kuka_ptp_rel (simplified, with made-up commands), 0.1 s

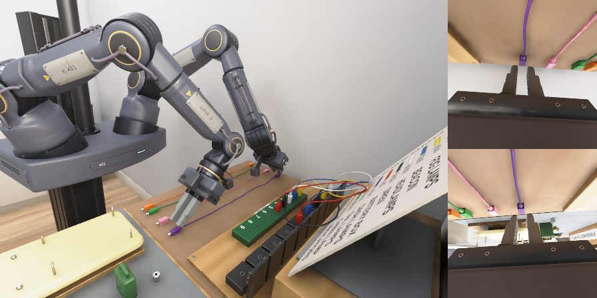R joints -26 78 1 71 -47 86 -18, 465 -79 37, -17 -69 -71, 97 -24 0, 16. L joints -4 64 -14 83 -77 51 -45, 572 361 34, 17 68 -71, -97 24 0, 16. Torso joints 506. Base. Camera 760 -419 382, -45 83 -34, 86 50 7

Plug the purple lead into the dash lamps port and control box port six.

; hold
